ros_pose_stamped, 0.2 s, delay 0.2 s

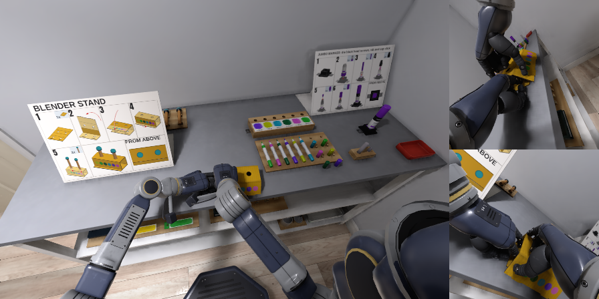R 438 -60 45, 24 -1 -97, 97 -5 24, 48, tips 15 12 125, 15 107 123, 6 44 74, -10 40 66, -21 39 60. L 438 -10 -13, 15 -33 -93, -20 91 -35, 0, tips 27 -76 98, 21 -112 122, 5 -40 64, -13 -113 120, -21 -38 54. Base. Head -11 51. Camera 105 -14 647, 62 -12 -78, -18 -98 0
right_pose: {position: {x: 0.4382, y: -0.0598, z: 0.0453}, orientation: {x: 0.720, y: 0.683, z: 0.084, w: 0.087}}
right_gripper: {position: 0.0481}
right_thumb: {thumb_x: 0.0146, thumb_y: 0.0123, thumb_z: 0.1250}
right_index: {index_x: 0.0150, index_y: 0.1070, index_z: 0.1232}
right_middle: {middle_x: 0.0063, middle_y: 0.0438, middle_z: 0.0743}
right_ring: {ring_x: -0.0100, ring_y: 0.0403, ring_z: 0.0658}
right_little: {little_x: -0.0215, little_y: 0.0391, little_z: 0.0596}
left_pose: {position: {x: 0.4375, y: -0.0101, z: -0.0126}, orientation: {x: -0.112, y: 0.977, z: -0.174, w: 0.055}}
left_gripper: {position: 0.0000}
left_thumb: {thumb_x: 0.0273, thumb_y: -0.0764, thumb_z: 0.0981}
left_index: {index_x: 0.0209, index_y: -0.1117, index_z: 0.1218}
left_middle: {middle_x: 0.0053, middle_y: -0.0400, middle_z: 0.0636}
left_ring: {ring_x: -0.0135, ring_y: -0.1129, ring_z: 0.1198}
left_little: {little_x: -0.0210, little_y: -0.0382, little_z: 0.0545}
base: {forward: 0.0000, left: 0.0000, turn_left: 0.000}
head: {pan: -0.186, tilt: 0.889}

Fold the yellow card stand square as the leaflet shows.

right_pose: {position: {x: 0.4356, y: -0.0581, z: 0.0440}, orientation: {x: 0.720, y: 0.684, z: 0.082, w: 0.084}}
right_gripper: {position: 0.0328}
right_thumb: {thumb_x: 0.0185, thumb_y: 0.0245, thumb_z: 0.1243}
right_index: {index_x: 0.0148, index_y: 0.0973, index_z: 0.1263}
right_middle: {middle_x: 0.0063, middle_y: 0.0431, middle_z: 0.0737}
right_ring: {ring_x: -0.0100, ring_y: 0.0405, ring_z: 0.0658}
right_little: {little_x: -0.0213, little_y: 0.0391, little_z: 0.0596}
left_pose: {position: {x: 0.4375, y: -0.0083, z: -0.0225}, orientation: {x: -0.110, y: 0.980, z: -0.159, w: 0.055}}
left_thumb: {thumb_x: 0.0274, thumb_y: -0.0764, thumb_z: 0.0980}
left_index: {index_x: 0.0213, index_y: -0.0946, index_z: 0.1275}
left_middle: {middle_x: 0.0054, middle_y: -0.0400, middle_z: 0.0635}
left_ring: {ring_x: -0.0134, ring_y: -0.1132, ring_z: 0.1192}
left_little: {little_x: -0.0210, little_y: -0.0382, little_z: 0.0544}
base: {forward: 0.0000, left: 0.0001, turn_left: 0.000}
head: {pan: -0.188, tilt: 0.889}
